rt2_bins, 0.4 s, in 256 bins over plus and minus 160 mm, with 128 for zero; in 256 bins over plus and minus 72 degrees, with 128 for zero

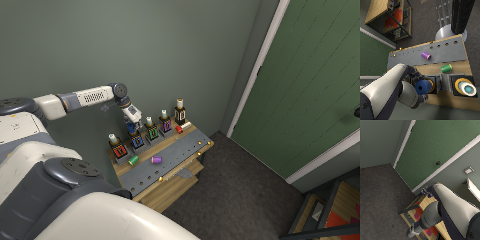R 427 -456 392, 0 0 -100, 100 0 0, 96, tips 15 -12 123, 21 106 124, 4 106 125, -13 107 122, -28 104 102. L 402 549 228, -6 36 -93, -16 92 36, 35, tips 16 -22 124, 24 -71 125, 6 -72 125, -10 -42 56, -22 -42 51. Base. Head 32 44. Camera 120 44 765, 61 38 -69, 53 -85 0

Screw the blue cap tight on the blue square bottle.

0 128 128 128 128 128 128 0 128 128 128 128 128 128 128 128 128 128 128 128 128 128 128 127 127 128 128 128 92 201 128 128 128 128 128 128 128 128 128 128 128 128 128 128 128 128 128 128 128 128
